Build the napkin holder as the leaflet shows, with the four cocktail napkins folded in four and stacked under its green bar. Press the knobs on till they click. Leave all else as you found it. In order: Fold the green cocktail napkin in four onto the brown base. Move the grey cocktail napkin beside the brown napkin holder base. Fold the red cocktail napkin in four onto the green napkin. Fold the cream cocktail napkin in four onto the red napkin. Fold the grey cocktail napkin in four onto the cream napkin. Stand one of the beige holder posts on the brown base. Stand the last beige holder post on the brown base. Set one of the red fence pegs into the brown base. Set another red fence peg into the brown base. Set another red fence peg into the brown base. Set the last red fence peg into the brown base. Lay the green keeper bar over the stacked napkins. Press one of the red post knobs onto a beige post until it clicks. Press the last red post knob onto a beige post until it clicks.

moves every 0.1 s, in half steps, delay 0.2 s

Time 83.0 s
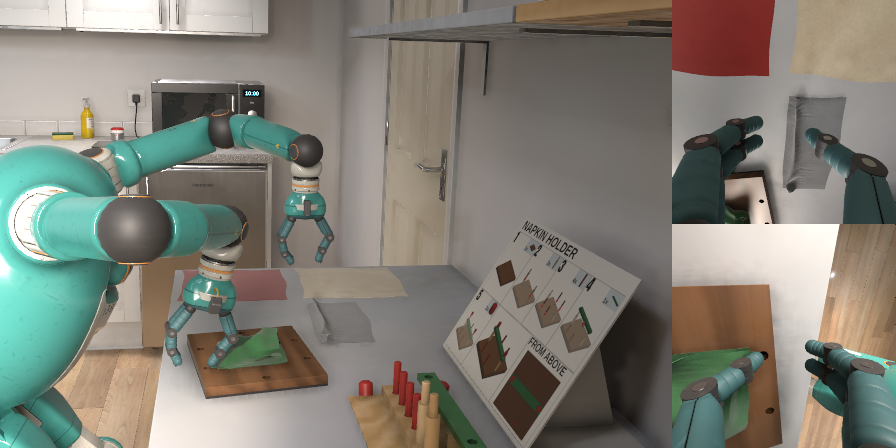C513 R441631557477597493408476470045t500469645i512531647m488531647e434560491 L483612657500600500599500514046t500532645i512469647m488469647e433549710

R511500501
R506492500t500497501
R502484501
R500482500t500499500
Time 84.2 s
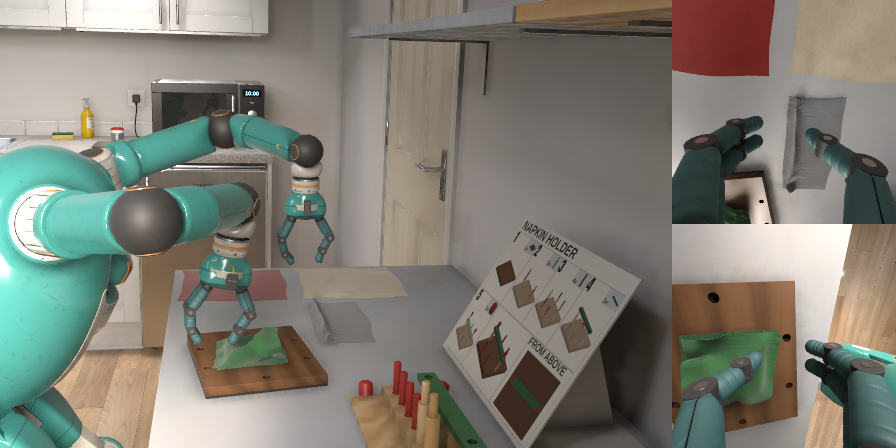C513 R449622562484599495406483470047t500467646i512531647m488531647e437558494 L483612657500600500599500514046t500532645i512469647m488469647e432549710

R534492536503500491500
R535494540505500488500
R535494540505500488500
R535496540503500489500
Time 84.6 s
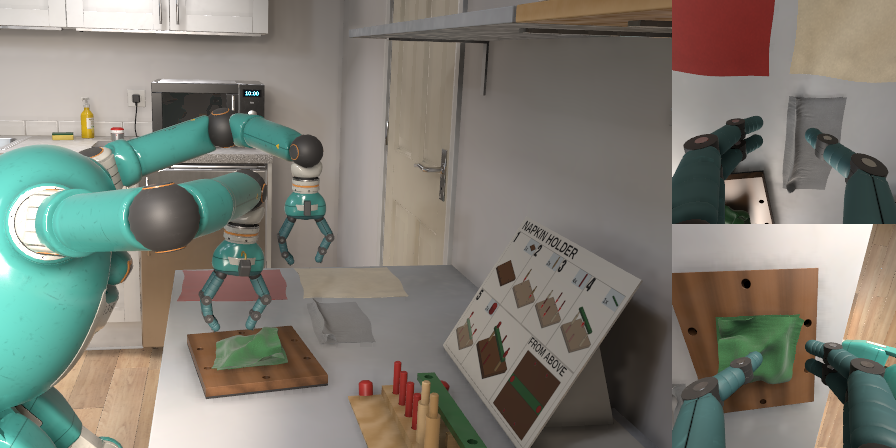C513 R456619569491600497405490470047t500467646i512531647m488531647e442558499 L483612657500600500599500514046t500532645i512469647m488469647e432548710

R532496537503500491500
R519498523
hold
hold
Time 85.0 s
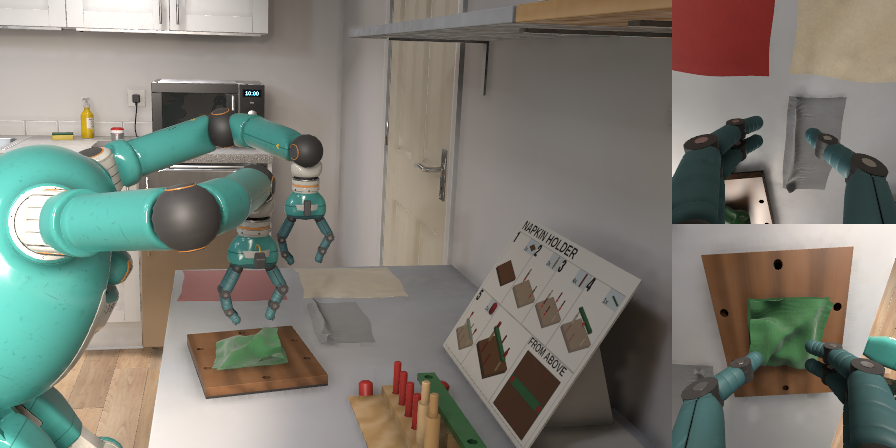C513 R464618579499600500405499470047t500467646i512531647m488531647e449559505 L483612657500600500599500514046t500532645i512469647m488469647e432548710

hold
hold
R498514507
R494526516
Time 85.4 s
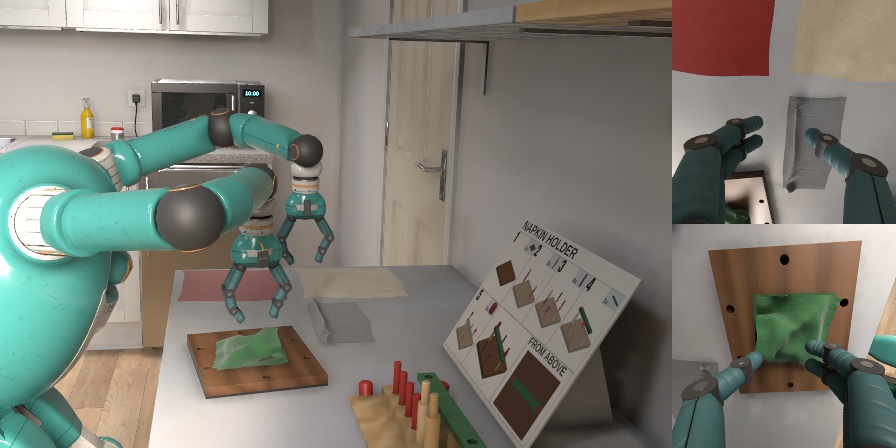C513 R464618579500600500405500470047t500467646i512531647m488531647e449559505 L483612657500600500599500514046t500532645i512469647m488469647e432548710

R492532521
R491532519
R495528512
R499524504
